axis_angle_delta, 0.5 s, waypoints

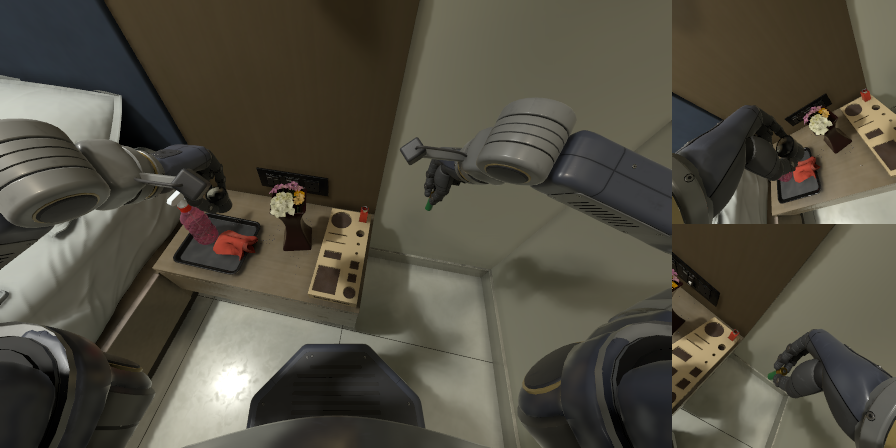R 436 -196 393, 1 -2 -100, 99 -11 2, 5, tips 15 35 124, 23 54 125, 6 57 124, -10 43 56, -22 42 51. L 401 215 430, 17 -2 -99, -98 12 -17, 19, tips 16 -24 125, 16 -69 125, 6 -45 63, -10 -43 56, -22 -42 51. Base. Head 0 54. Camera 105 0 757, 58 0 -81, 0 -100 0

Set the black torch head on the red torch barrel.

right position: 8.2 4.3 -8.4; rotation: -0.38 -0.37 -0.85 7.6; gripper: 0.0; thumb: -0.1 1.3 -0.4; index: -0.1 -0.5 -0.2; middle: 0.0 -0.7 -0.3; ring: 0.0 -0.1 0.0; little: 0.0 0.0 0.0
left position: 0.0 0.0 0.0; rotation: -0.97 0.15 -0.20 0.1; gripper: 0.3; thumb: 0.1 -1.6 -0.4; index: 0.1 1.7 -0.5; middle: 0.0 0.0 0.0; ring: 0.0 0.1 0.0; little: 0.1 0.0 0.0
base: 0.0 0.0 0.0
